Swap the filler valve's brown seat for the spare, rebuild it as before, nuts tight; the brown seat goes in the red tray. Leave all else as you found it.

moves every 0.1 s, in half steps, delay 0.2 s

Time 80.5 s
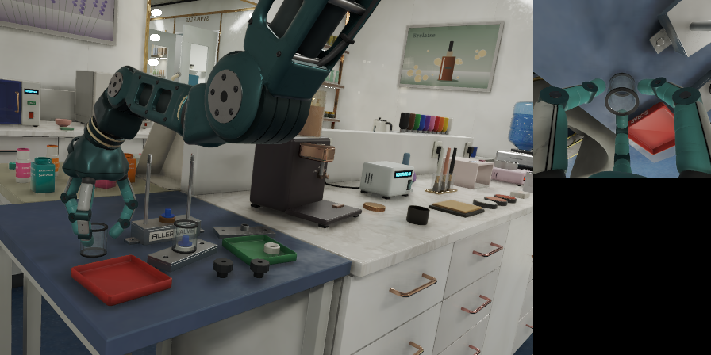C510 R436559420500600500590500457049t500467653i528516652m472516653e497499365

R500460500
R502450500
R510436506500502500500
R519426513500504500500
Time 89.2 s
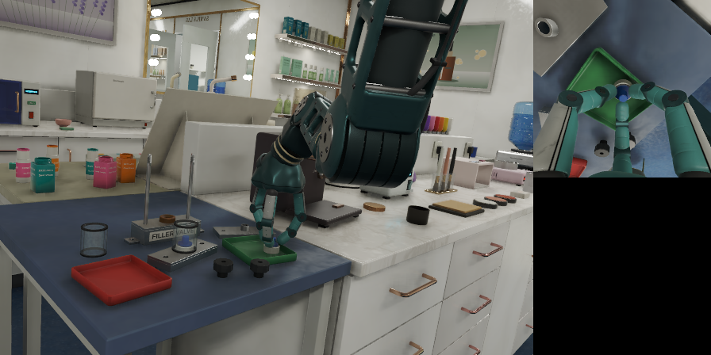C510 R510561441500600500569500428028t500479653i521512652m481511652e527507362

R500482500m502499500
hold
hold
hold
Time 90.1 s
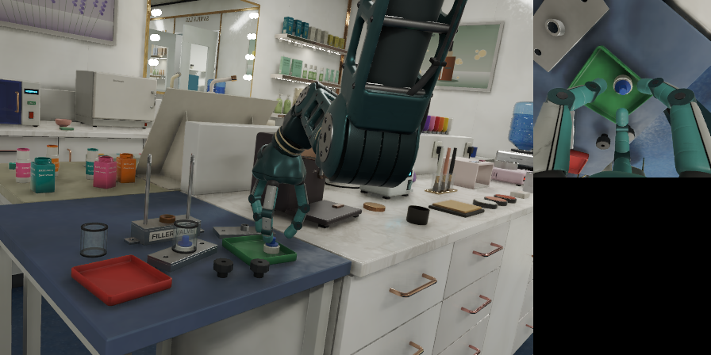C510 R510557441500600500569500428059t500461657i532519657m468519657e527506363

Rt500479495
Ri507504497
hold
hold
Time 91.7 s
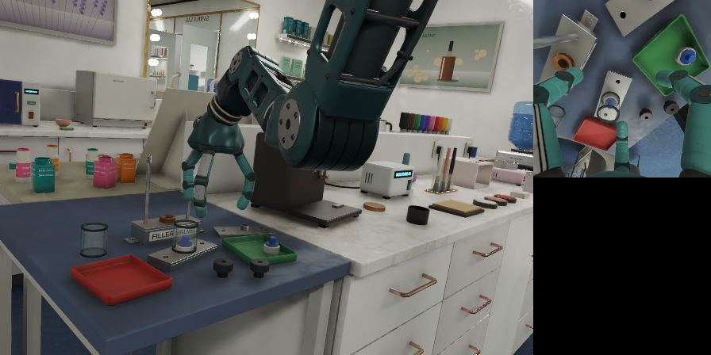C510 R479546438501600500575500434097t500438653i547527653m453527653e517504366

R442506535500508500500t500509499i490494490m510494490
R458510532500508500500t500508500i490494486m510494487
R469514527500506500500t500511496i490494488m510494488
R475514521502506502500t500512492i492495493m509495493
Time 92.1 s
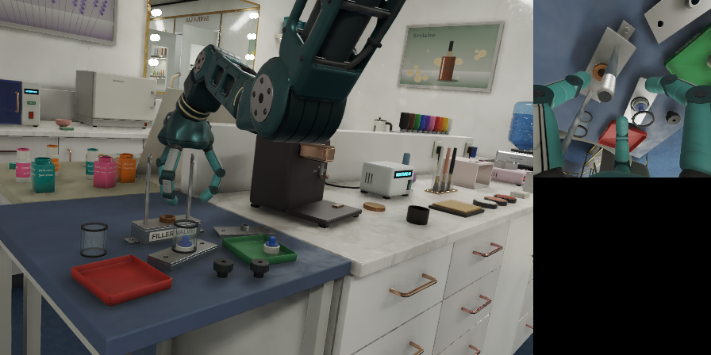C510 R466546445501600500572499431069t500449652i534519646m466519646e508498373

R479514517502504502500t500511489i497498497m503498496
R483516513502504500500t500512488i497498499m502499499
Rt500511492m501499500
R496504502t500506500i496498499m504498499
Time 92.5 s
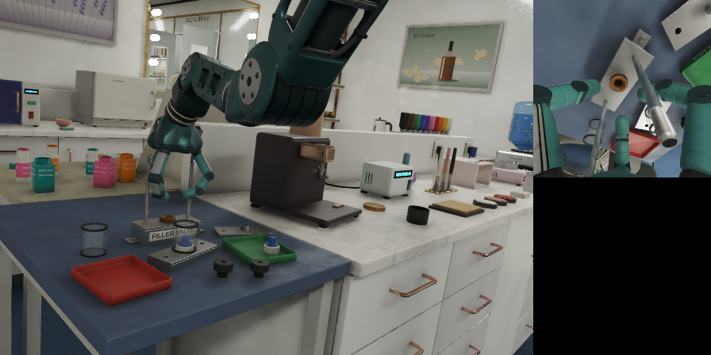C510 R460550449500600500569500428046t500465641i525515637m475515636e504493379

R500500500t500495505i499500500m501499500
Rt500498499
Rt500501495
R500502500t500505495
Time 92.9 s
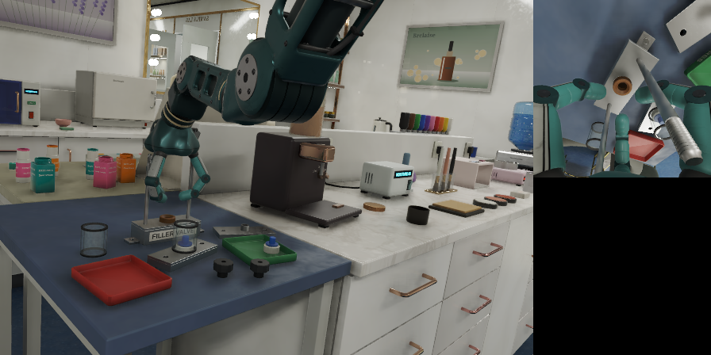C510 R460551450500600501569500428041t500467641i523513636m477513636e503493379

R500518500
R500534500t500503500
R502542500
R502542500t500501500
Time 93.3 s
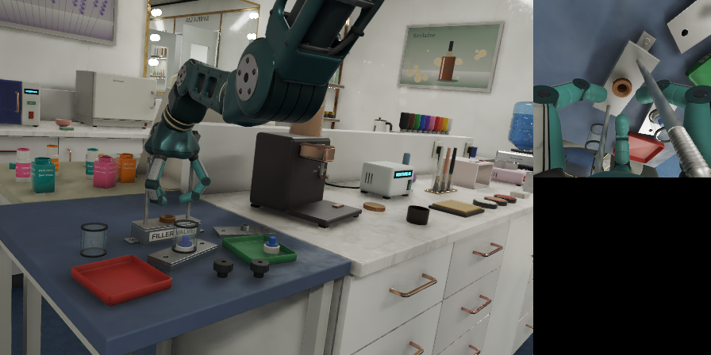C510 R460554450500600500569500428038t500472637i523513636m477514636e503493379

R500534500
R500524500
R500512500
hold
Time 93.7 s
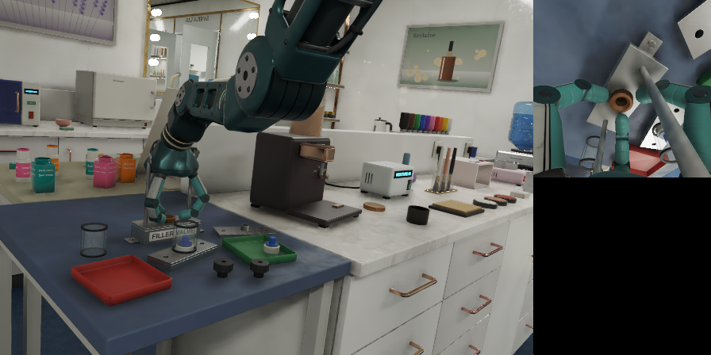C510 R460561450500600500569500428038t500473637i523513636m477514636e503492380

hold
Rt500505500i496498500m504498500
hold
Ri496498500
Rt500503500i496498500m504498500
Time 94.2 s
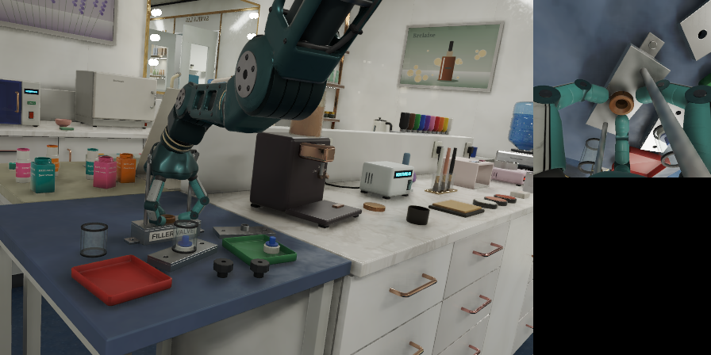C510 R460562450500600501569500428034t500475636i522513636m478513636e503492380

Rt500498500i496498500m501499500
Ri496498500m499500500
Rt500502498i496498497m504497497
Rt500511494i487492490m515492491
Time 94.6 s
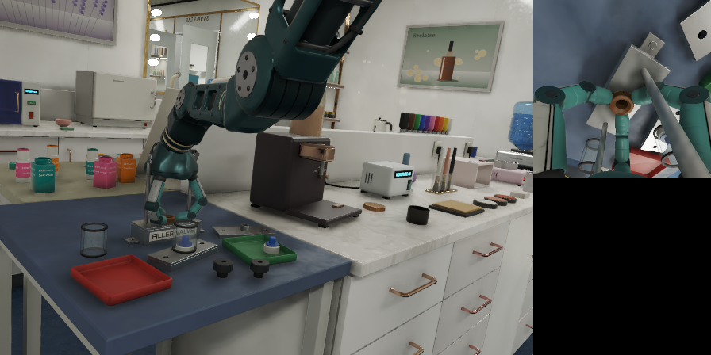C510 R460561450500600501569500428028t500477636i518511636m480511636e503492380

Rt500518489i479488482m523487482
Rt500514491i482490486m519489486
Rt500514492
hold
Rt500514491m520489485
Rt500515491i481489485
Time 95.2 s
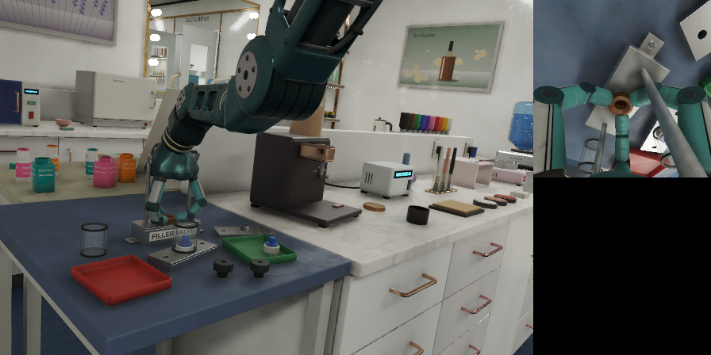C510 R460562450500600500569500428025t500478635i516509635m482511635e503492380

Rt500515490m521488484
R498498500t500516490i480489484
R498494500i480488483m522488483
R498488500t500516489m522488482
R498484500t500518487i477487480m524487479
R498478500
R500476500
R502480498
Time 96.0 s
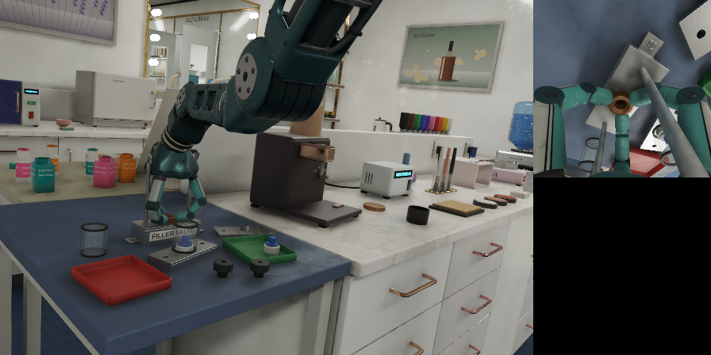C510 R460561450501600500569500428024t500479636i516509635m482511636e503493379

R502486498498500500500
R500474500
R500452500
R500430496
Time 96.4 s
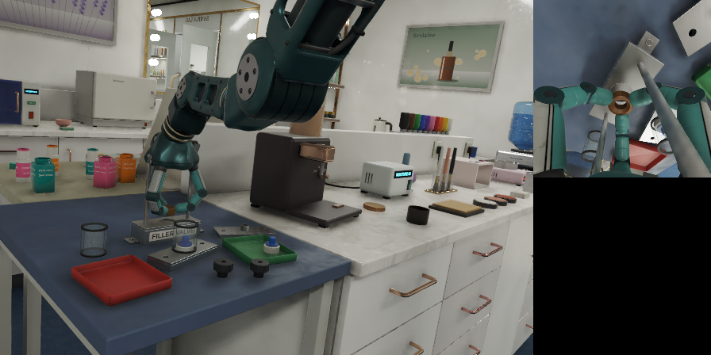C510 R460556450500600500569500428024t500479636i516509635m482511636e503493379

R500410490500498500500
R501402478500496500500
R502400462500494500500
R501418440498492498500
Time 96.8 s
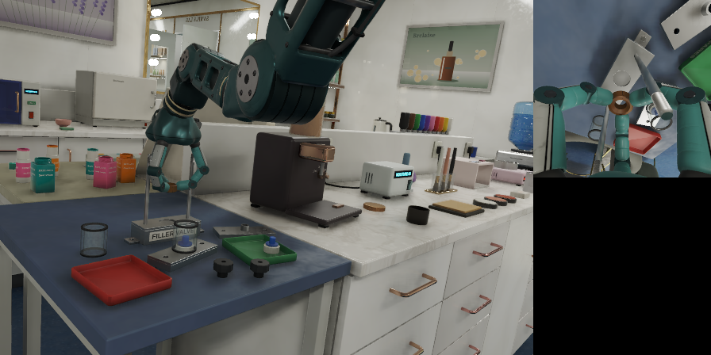C510 R460543449500600500569500428024t500479636i516509635m482511636e504493378

R502446412498488498500
R499484392498484500500
R498516380498482500500
R492544381498482498500
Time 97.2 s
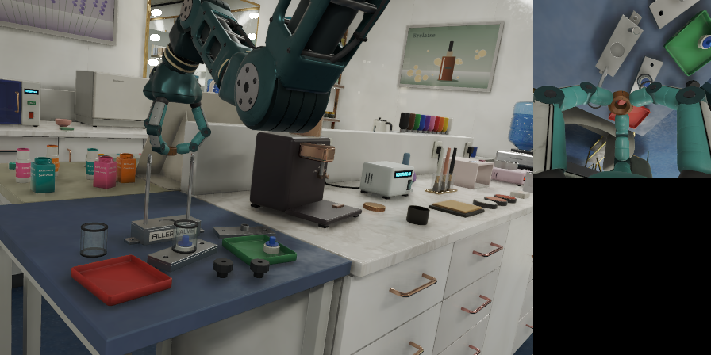C510 R461525434500600501574501433024t500479636i516509635m482511636e505499370

R487564391498482498500
R484576405498484500500
R486584417498486500500
R487588431498490500500i478488480m525487478
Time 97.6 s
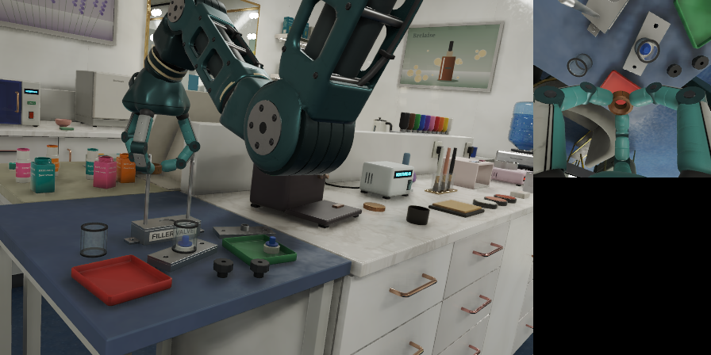C510 R459533413500600501581500442024t500479636i516509635m482511636e509506357

R489592445500492500500
R492592462500494502500
R497588482
R500572496
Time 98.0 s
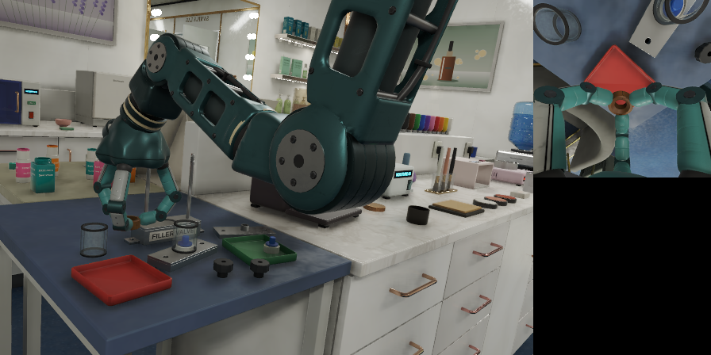C510 R456554397501600500586499449024t500479636i516509635m482511636e518511342

R500548502
R500526502
hold
Ri478488481m525487478
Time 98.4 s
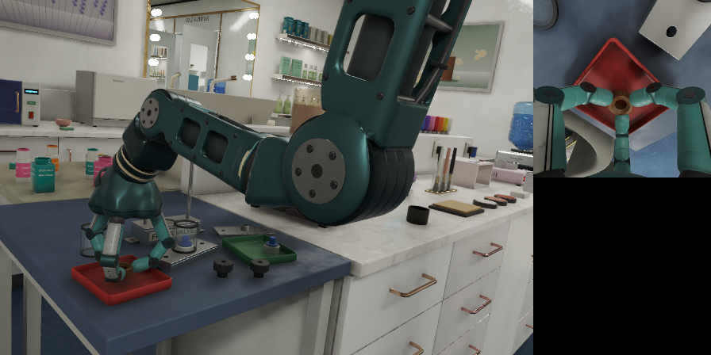C510 R456567396500600500587500450024t500479636i516509635m482511636e519511341

Ri478488481m525487478
Ri478488481m525487478
Rt500510494i487493491m514493490
R500498500t500499500i499500500m501500500
R500496500i501500500m499500500
Rt500498500i502501500m499501500
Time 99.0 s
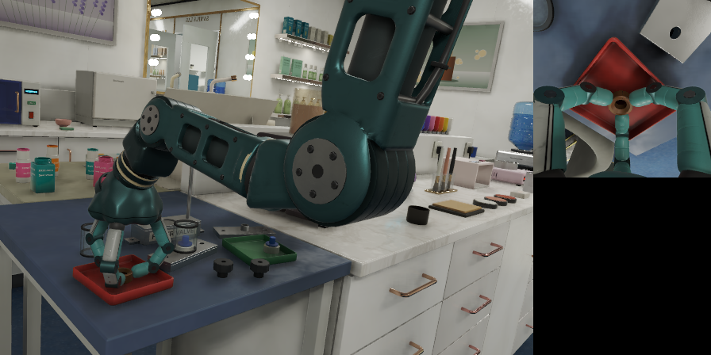C510 R456568396500600500587500450024t500479636i516509635m482511636e519511341

Rt500498500i502501500m498501500
Rt500497500i502501500
Rm498501500
Rt500499500i503501500
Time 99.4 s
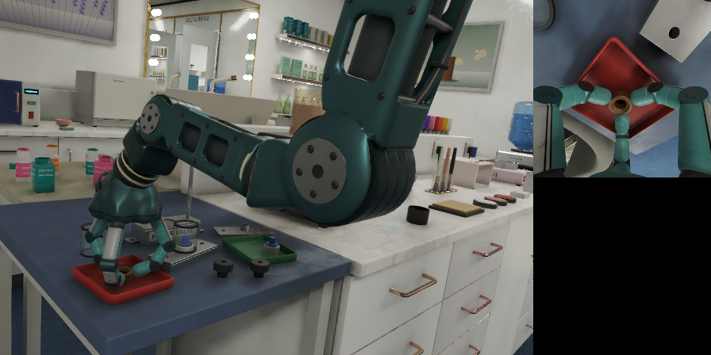C510 R456567396500600500587500450029t500476636i518511636m480512636e519511341

R500490500
R500472500
R500458500
R500454500
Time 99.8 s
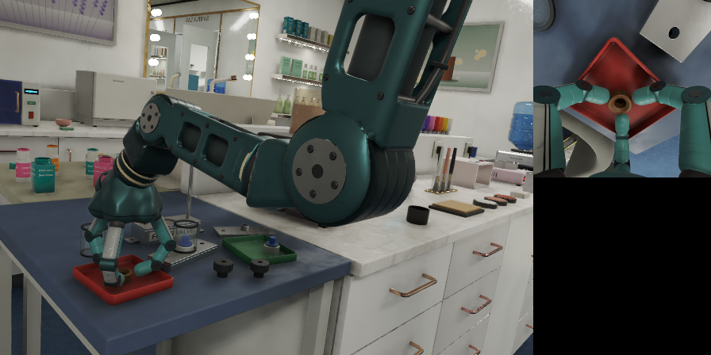C510 R456566396500600500587500450033t500474636i521512636m478513636e519511341

R500464500
R500482500i501500500
hold
hold
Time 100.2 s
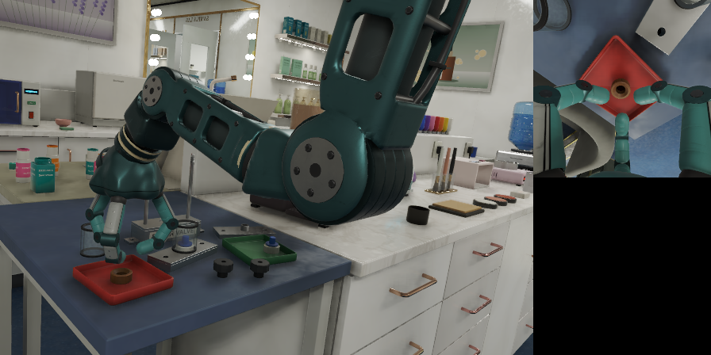C510 R456558396500600500587500450034t500474636i521512636m478513636e518511342

hold
Rt500498503i502501503m498501502
Rt500486511i513507511m488507511
Rt500465518i531518518m469518518
Rt500451514i542524514m458524514
Rt500461506i538522505m462522505
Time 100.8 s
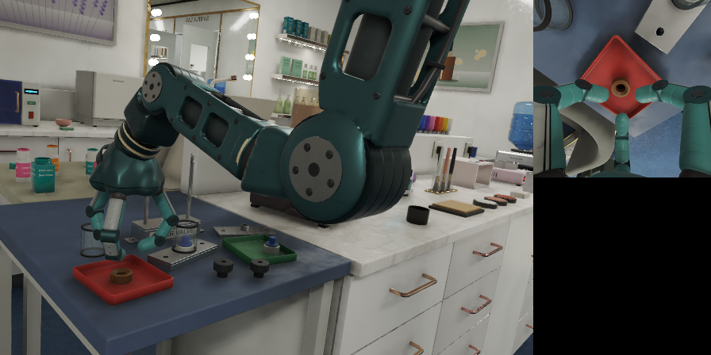C510 R456558396500600500587500450049t500467643i528516643m472516643e518511342

Rt500473499i524514499m476514499
Rt500488498
hold
hold
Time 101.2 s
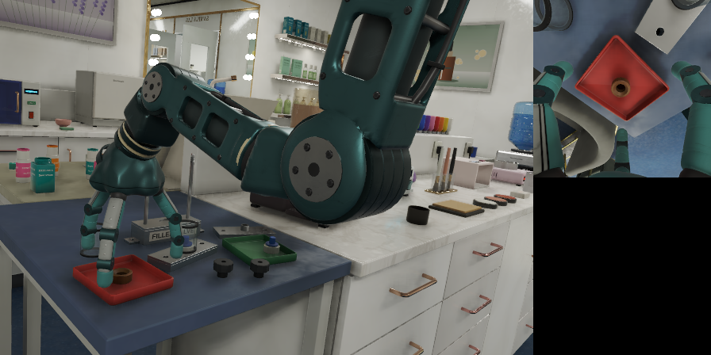C510 R456558396500600500587500450146t500419654i571541653m429541653e518511342

R517488513t500510500i495497500m504497500
R537474528500498500500t500513500i490494500m509495500
R558462545m509495499
R575456558t500507499i491495499m509495499
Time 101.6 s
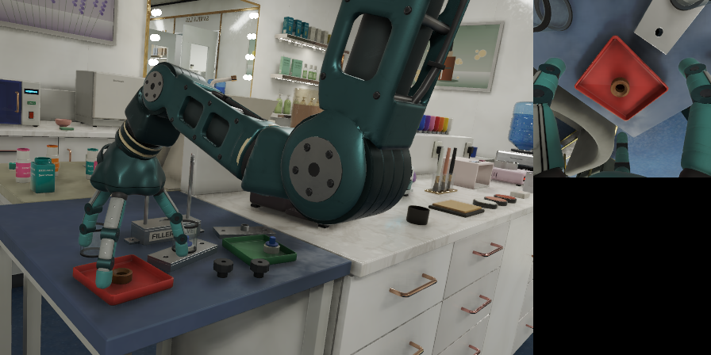C510 R457557397500600500587500450148t500418653i572541653m428541653e518511342

R585456566t500505499i491495499m509495499
R587462570t500505500i491495500m510494500
R589472572500502498500t500505500i490494500m511494500
R589480572500504498500t500507500i489494500m511494500
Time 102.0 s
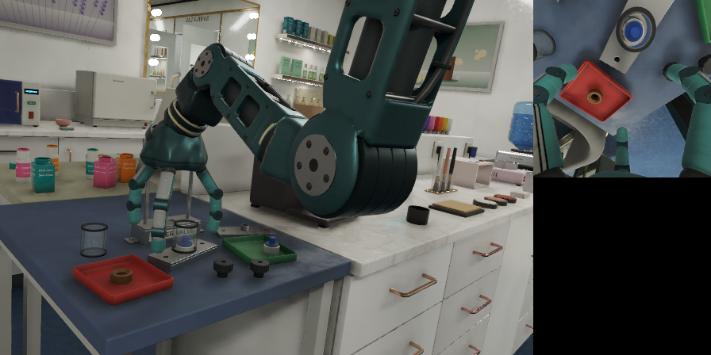C510 R471548408499600500587501451121t500431652i559534652m440534652e520511346

R589490572500506498500t500507500i490494500m511494500
R585498570500506498500t500508500i490494500m511494500
R577504564500506498500t500508500i490494500m511494500
R569508557502506500500t500508500i490494500m510494500
